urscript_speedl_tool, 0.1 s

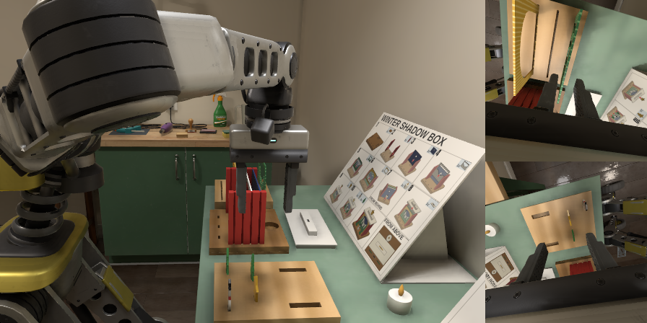R 40 220 511, 0 100 0, -100 0 -7, 60. L 67 257 975, 0 100 0, 100 0 7, 26. Base. Camera 409, 1 29 96, 100 -2 0

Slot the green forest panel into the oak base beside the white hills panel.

speedl(in_tool([0.000, 0.000, 0.000, 0.00, 0.00, 0.00]), a=5) # right
rq_move(116) # right
speedl(in_tool([-0.002, 0.003, 0.041, 0.00, 0.00, 0.00]), a=5) # left
rq_move(195) # left
set_base([0.000, 0.000, 0.00])
